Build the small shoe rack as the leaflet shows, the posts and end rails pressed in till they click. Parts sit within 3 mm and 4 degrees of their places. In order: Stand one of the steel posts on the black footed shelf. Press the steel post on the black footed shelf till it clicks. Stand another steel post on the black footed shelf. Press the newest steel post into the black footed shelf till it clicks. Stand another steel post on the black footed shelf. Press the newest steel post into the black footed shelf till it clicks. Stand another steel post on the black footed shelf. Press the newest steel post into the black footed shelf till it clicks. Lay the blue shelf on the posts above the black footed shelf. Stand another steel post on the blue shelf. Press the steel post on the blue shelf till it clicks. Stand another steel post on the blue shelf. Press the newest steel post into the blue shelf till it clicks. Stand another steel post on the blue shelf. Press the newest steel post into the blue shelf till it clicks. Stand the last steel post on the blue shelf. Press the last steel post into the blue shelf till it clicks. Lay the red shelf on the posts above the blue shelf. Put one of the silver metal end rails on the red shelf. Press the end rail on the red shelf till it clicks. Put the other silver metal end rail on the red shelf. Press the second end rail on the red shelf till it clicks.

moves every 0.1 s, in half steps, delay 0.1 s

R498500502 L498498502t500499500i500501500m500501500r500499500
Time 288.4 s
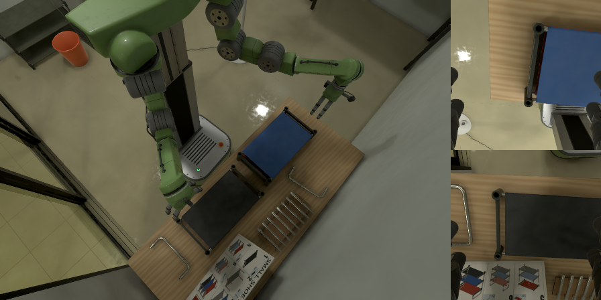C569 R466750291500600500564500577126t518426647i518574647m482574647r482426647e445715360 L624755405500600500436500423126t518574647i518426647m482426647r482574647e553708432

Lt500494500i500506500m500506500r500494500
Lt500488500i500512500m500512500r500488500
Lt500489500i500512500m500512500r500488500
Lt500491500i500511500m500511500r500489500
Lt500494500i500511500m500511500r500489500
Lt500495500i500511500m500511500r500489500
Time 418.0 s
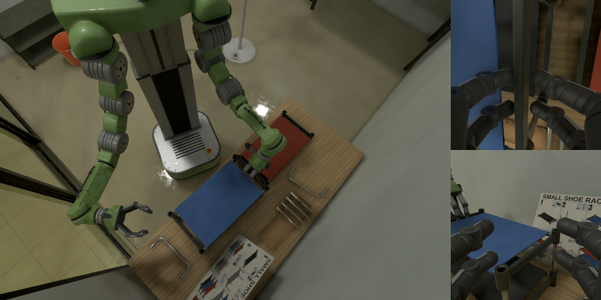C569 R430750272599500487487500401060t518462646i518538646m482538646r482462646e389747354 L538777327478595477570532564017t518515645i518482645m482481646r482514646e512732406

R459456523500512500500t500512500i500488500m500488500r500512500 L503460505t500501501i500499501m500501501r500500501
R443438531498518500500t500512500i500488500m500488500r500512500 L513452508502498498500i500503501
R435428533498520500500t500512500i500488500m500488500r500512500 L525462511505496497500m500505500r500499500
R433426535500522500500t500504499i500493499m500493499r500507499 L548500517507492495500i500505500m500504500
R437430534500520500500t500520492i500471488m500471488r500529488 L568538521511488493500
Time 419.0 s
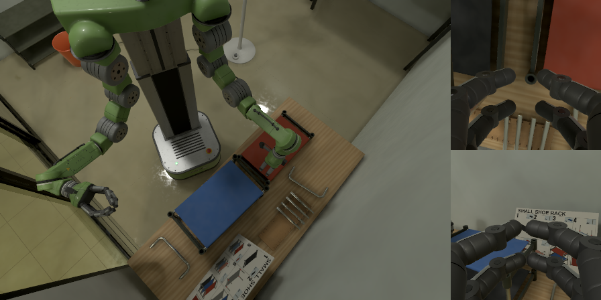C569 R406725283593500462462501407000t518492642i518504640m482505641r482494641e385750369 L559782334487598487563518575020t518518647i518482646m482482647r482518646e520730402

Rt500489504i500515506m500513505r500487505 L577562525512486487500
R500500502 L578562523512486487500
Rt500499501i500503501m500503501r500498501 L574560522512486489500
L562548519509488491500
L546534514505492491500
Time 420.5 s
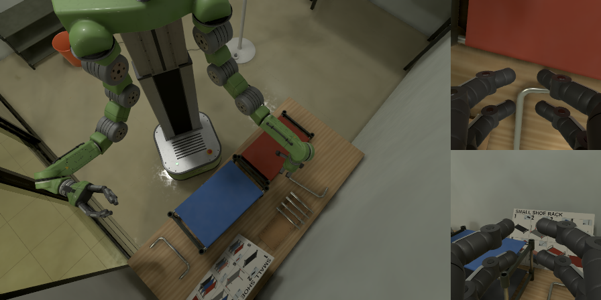C569 R404725282591500459459500409020t518482647i518518647m482518647r482482647e386750369 L586802337500600500553500585020t518518647i518482646m482482647r482518646e533732394

B545530446
B549533442
B548532443
B542528449
B532522460
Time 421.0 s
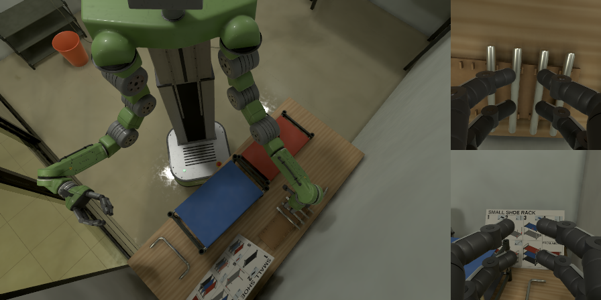C569 R400725273582501442442500418020t518482647i518518647m482518647r482482647e397750364 L588804292500600501568500573020t518518647i518482646m482482647r482518646e546732361

B520514475
hold
hold
hold
hold
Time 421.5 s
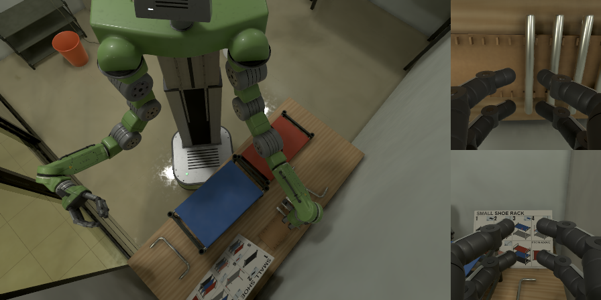C569 R396725273578500438438500422020t518482647i518518647m482518647r482482647e401750362 L586803280500600500573500569020t518518647i518482646m482482647r482518646e549733347

hold
hold
hold
hold
hold
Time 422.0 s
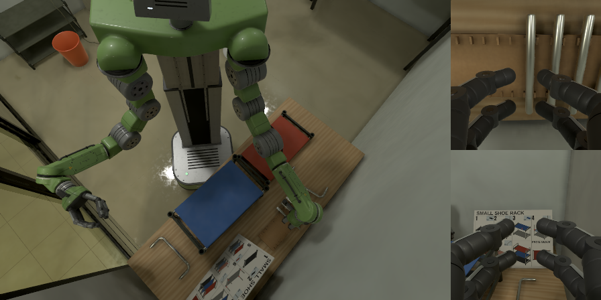C569 R397725272578501438438500422020t518482647i518518647m482518647r482482647e401750362 L586804279500600500573500569020t518518647i518482646m482482647r482518646e549732347

hold
L501516504
L506538503500498500500
L507550505
L505550505498498500500
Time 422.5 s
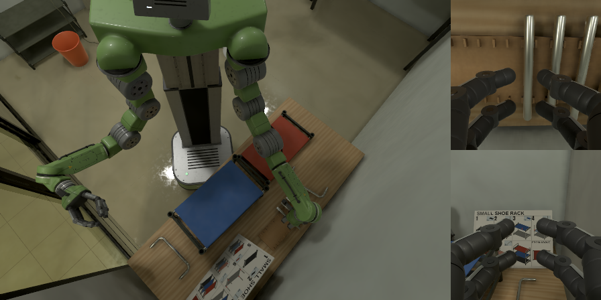C569 R396725273578500438438500422020t518482647i518518647m482518647r482482647e401750362 L586808280500600500572500569020t518518647i518482646m482482647r482518646e550733346

L503542505498498500500
L501534504
L502528502
L500526502
L500514502
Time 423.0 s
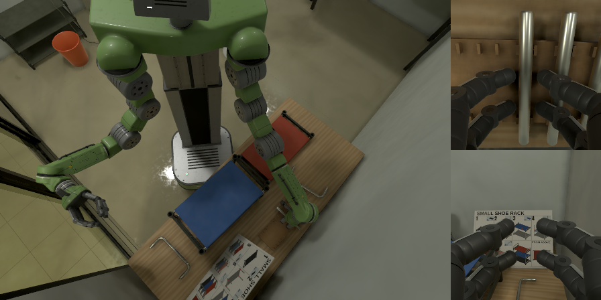C569 R397725273578500438438500422020t518482647i518518647m482518647r482482647e401750362 L587819280500600500571500570020t518518647i518482646m482482646r482518646e551735345

L497510504m500499500
Lt500495500i500504500m500505500r500496500
hold
Lr500496500
Lt500495500i500505500m500505500r500496500
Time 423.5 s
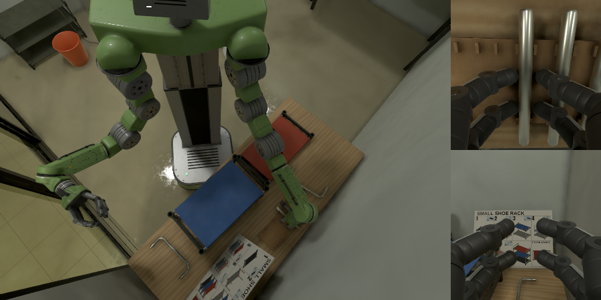C569 R396725273578500438438500422020t518482647i518518647m482518647r482482647e401750362 L587819280500600500572500570015t518516647i518485646m482486647r482515646e551735345

Lt500494500m500501500r500496500
Li500505500m500499500r500496500
Lt500494500i500499500m500499500r500501500
Lt500493500r500501500
L497512504t500495498i500507498m500506498r500494498
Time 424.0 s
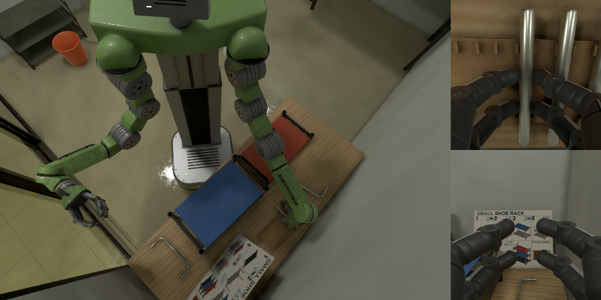C569 R396725273578500438438500422020t518482647i518518647m482518647r482482647e401750362 L587818280500600500572500570010t518512648i518486647m482486647r482513647e551735344

Lt500490494i500519492m500516493r500484493
Lt500483491i500528487m500525488r500475488
Lt500482491i500528486m500525487r500475487
L497494504i500526486m500524488
L497466504i500526487r500475487
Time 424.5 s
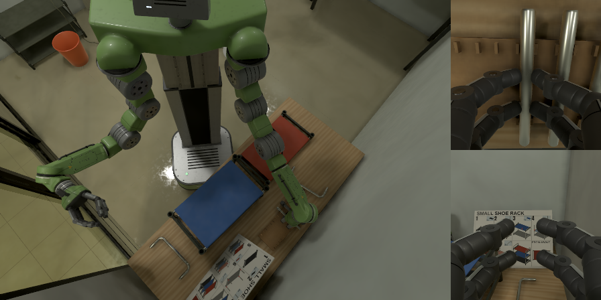C569 R396725273578500438438500422020t518482647i518518647m482518647r482482647e401750362 L587819280500600500572500570006t518511646i518489646m482489646r482511646e551735344

L488434496501496506500
L467412489502490516500
L448414485505486525500
L436426481506482531500
L433436477507480535500
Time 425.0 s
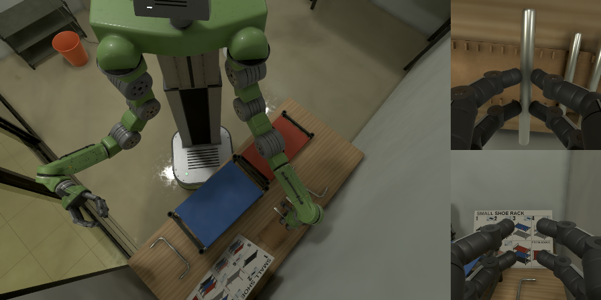C569 R397725273578500438438500422020t518482647i518518647m482518647r482482647e401750362 L579802277488599501566507575006t518511646i518489646m482489646r482511646e550730345

L431442476507480535500
L431442476507480535500e508462473
L428444478507480537500e505476476
Re498500498 L430444478507480537500e507482479
L430444478507480537500e505484480
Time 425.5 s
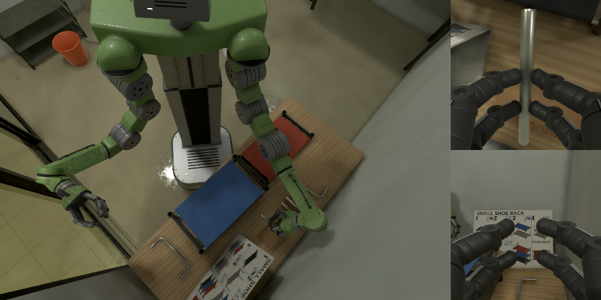C569 R397725272578500438438500422020t518482647i518518647m482518647r482482647e401750362 L560787271458591502546520586006t518511646i518489646m482489646r482511646e552720338

Re500498498 L430446478507480537500e502492484
L430450480507482535500e498494488
L430452478507482535500e495494491
L428454480507480537500e493500495
L428456480507480537500e490504499
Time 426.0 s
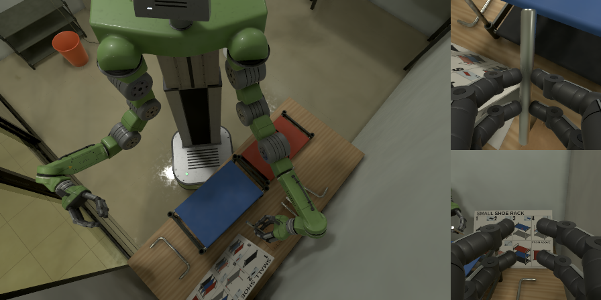C569 R397725272578500438438500422020t518482647i518518647m482518647r482482647e401750362 L541774264432573497523525594006t518511646i518489646m482489646r482511646e551718336

L430456480505480535500e488508502
L430458480505480535500e485518506
L430462480505480535500e481524509
L430464480505480535500e481524509
L430464480505480535500e478522511
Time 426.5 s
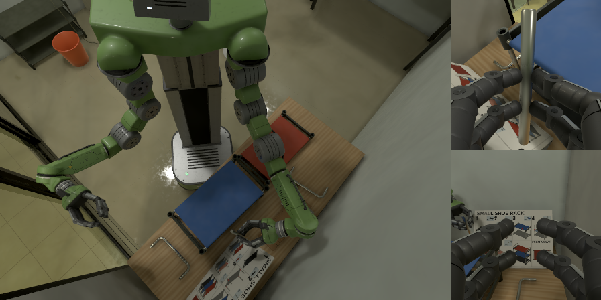C569 R397725273578500438438500422020t518482647i518518647m482518647r482482647e401750362 L522763258414550486498523597006t518511646i518489646m482489646r482511646e547721337

L430468480507480535500
L430468480507480535500
L430468480505480535500
L430468482505480535500
L430470482505480535500
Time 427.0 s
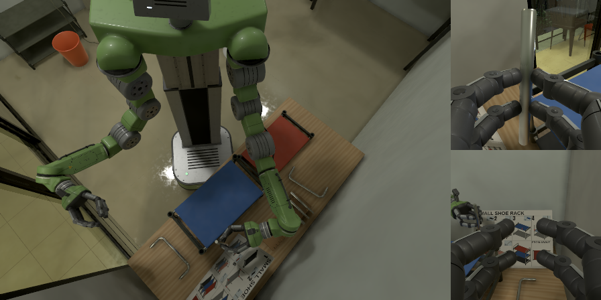C569 R397725272578500438438500422020t518482647i518518647m482518647r482482647e401749362 L503753251407523472475513596006t518511646i518489646m482489646r482511646e540727341

L428474480505480535500
L434486481504482529500
L442508482503488521500
L461518489502492512500
L482510496i500526486m500522489r500475486
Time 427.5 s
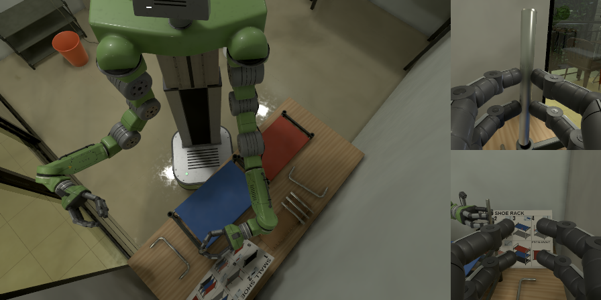C569 R396725273578500438438500422020t518482647i518518647m482518647r482482647e401749362 L486750245408501460460500592006t518511646i518489646m482489646r482511646e532734346

hold
hold
hold
hold
L502510500
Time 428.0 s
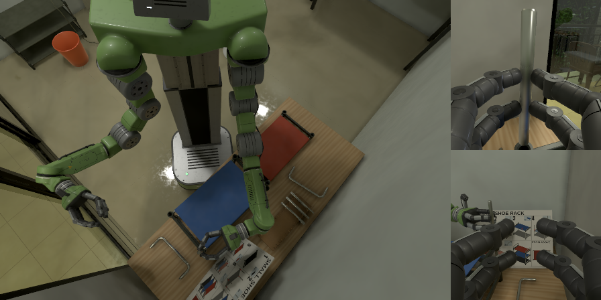C569 R396725273578500438438500422020t518482647i518518647m482518647r482482647e401749362 L485751245409500459459500591006t518511646i518489646m482489646r482510646e530735346

L500522500500500502500
L500526502
L499522504
L502520502
L502522502t500487494i500520490m500517492r500480490
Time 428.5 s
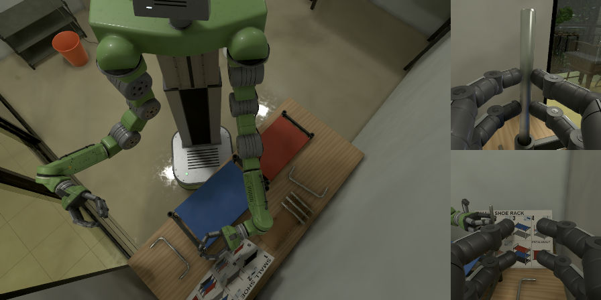C569 R396725272578500438438500422020t518482647i518518647m482518647r482482647e401749362 L485756245409500459459499591006t518511646i518489646m482489646r482510646e531735344

L502512502t500495498i500507497m500506498r500493497
Lt500501500i500499500m500499500r500501500
Lt500501500i500499500m500499500r500501500
Lt500502500i500499500m500499500r500502500
Lt500502500i500498500m500498500r500502500
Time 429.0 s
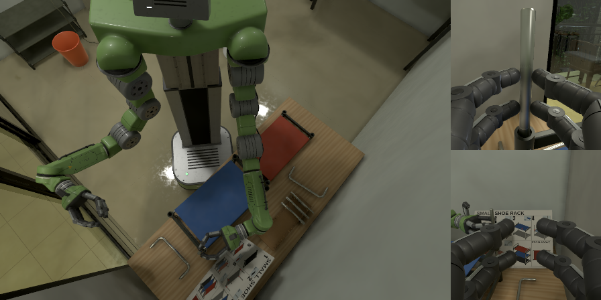C569 R396725273578500438438500422020t518482647i518518647m482518647r482482647e401749362 L485759245409500459459500591010t518513647i518487647m482487646r482512646e531736344

Lt500503500i500497500m500497500r500503500
Lt500503500i500497500
Li500497500r500502500
Lm500499500r500502500
L502494502t500501500m500499500
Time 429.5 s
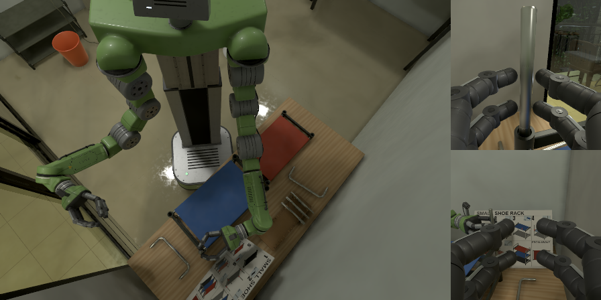C569 R396725272578500438438500422020t518482647i518518647m482518647r482482647e401749362 L485759245409500459459500591017t518516647i518483647m482484646r482516646e531736344

L500476502
L500456502
L500438502
L500432502498500500500
L500440502
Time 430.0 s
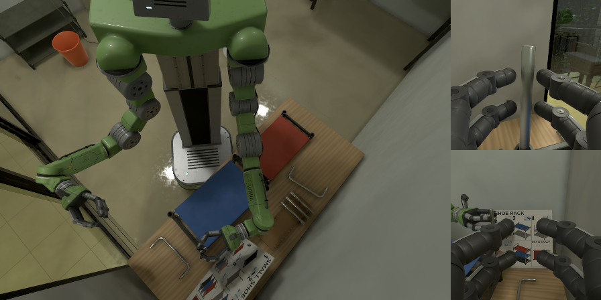C569 R396725272578500438438500422020t518482647i518518647m482518647r482482647e401749362 L484751245409500459459499591018t518517647i518483647m482483646r482517646e530735346

L502456502
L502478502
hold
hold
L502498502t500495500i500505500m500504500r500496500
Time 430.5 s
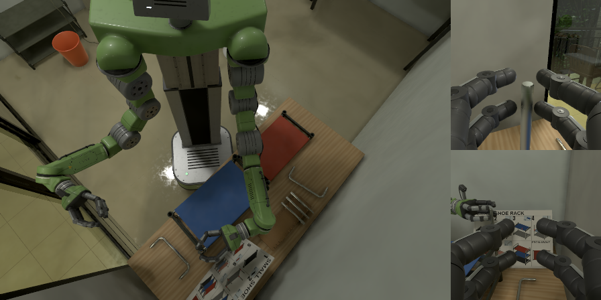C569 R396725272578500438438500422020t518482647i518518647m482518647r482482647e401749362 L484742245409500459459500591018t518517647i518483647m482483646r482517646e530733347

hold
Lt500495500i500505500
Lt500495500i500506500m500504500r500496500
Lt500495500i500505500m500504500r500496500
Lt500495500i500506500m500499500r500501500
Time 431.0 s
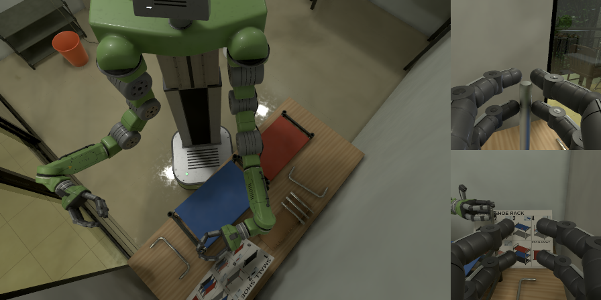C569 R396725273578500438438500422020t518482647i518518647m482518647r482482647e401749362 L484742245409500459459500591007t518511647i518488647m482486646r482514646e530733347

Lt500495500i500506500m500499500r500501500
Lt500498499i500504498m500506498r500494498
Lt500493496i500511494m500514495r500486495
Lt500491495i500514493m500517494r500483494
L499506504t500497499i500504498m500507498r500493498
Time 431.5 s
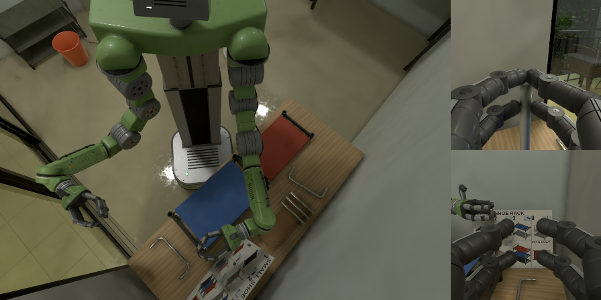C569 R396725272578500438438500422020t518482647i518518647m482518647r482482647e401749362 L484742245409500459459500591000t518506646i518494646m482488646r482512646e530733347

L499522506
L499536508t500495498i500508497m500511496r500489496
L499544510t500488494i500518491m500520491r500480491
L499548510t500483490i500526485m500527485r500473485
L497548508r500474486
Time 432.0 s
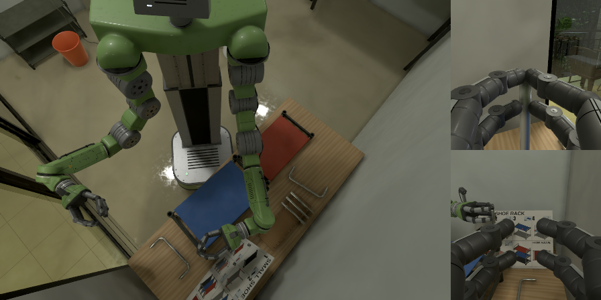C569 R397725273578500438438499422020t518482647i518518647m482518647r482482647e401749362 L484743245409497458458502591000t519504645i518493647m482489647r482510646e530734346

Lt500489495i500521489m500521490r500480491
Lt499494498i500515493m500514494r500488495
L495538505t499498500i500509496m500509497r500494498
L498522502
L498508498
L499492496t500497498
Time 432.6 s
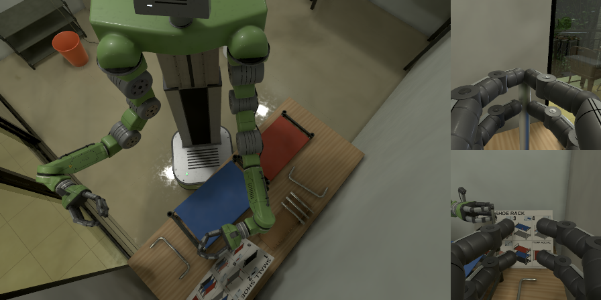C569 R397725273578500438438500422020t518482647i518518647m482518647r482482647e401749362 L485743245409498458458502591000t518504646i518492647m482489647r482509646e530734346

L498486498
Lt500496498i500509496r500493498
L501492504i500509496
hold
L501496504r500495498
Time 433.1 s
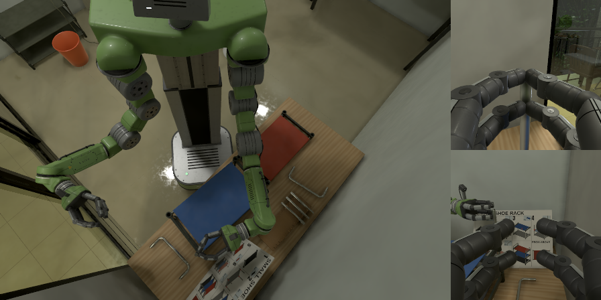C569 R396725272578500438438500422020t518482647i518518647m482518647r482482647e401749362 L484742245409500459459500591000t518505646i518493646m482494645r482506645e530734347

Lt500497498i500507497m500503498r500497498
Lt500503500i500500499m500497500r500503500
Lt500511501i500491500m500490501r500510501
Lt500512501i500488501m500489502r500512502
Lm500491501
Li500494500
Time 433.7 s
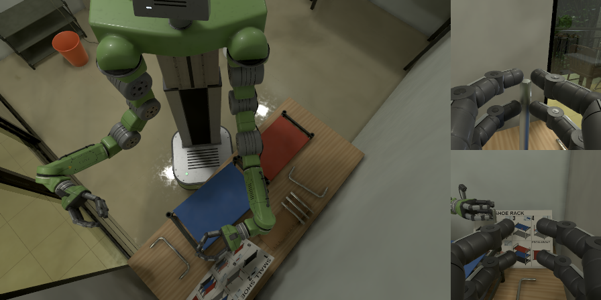C569 R396725272578500438438500422020t518482647i518518647m482518647r482482647e401749362 L484742245409500459459500591011t518514647i518487646m482486646r482514646e530733347

Lr500502500
hold
hold
hold
L496498499
L485500494
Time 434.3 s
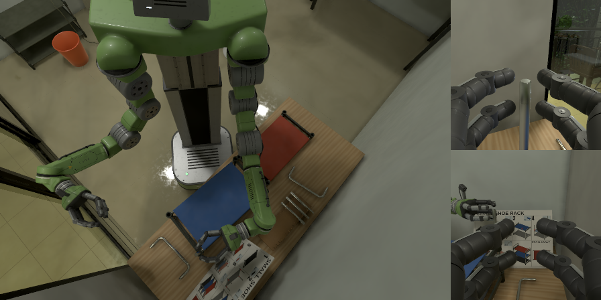C569 R396725272578500438438500422020t518482647i518518647m482518647r482482647e401749362 L484742245409500459459500591020t518518647i518481646m482482646r482518647e530733347

L483500494
L490500497
hold
hold
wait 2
L501500504t500497500i500502500m500502500r500497500
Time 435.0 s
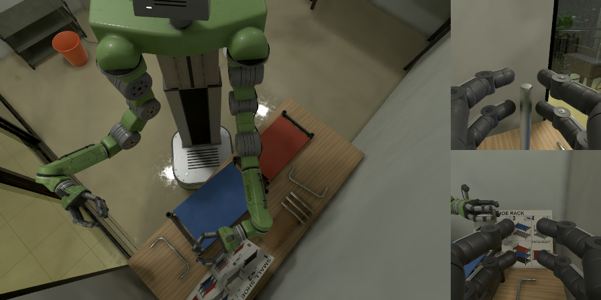C569 R396725272578500438438500422020t518482647i518518647m482518647r482482647e401749362 L481742243409500459459500591020t518518647i518481646m482482646r482519647e529733345

Lt500494500i500505500m500505500r500495500
Lr500495500
L501502504t500495500i500505500m500505500r500495500
L501514506t500495500i500505500m500505500r500495500
L501528508t500495500i500505500m500501500r500495500
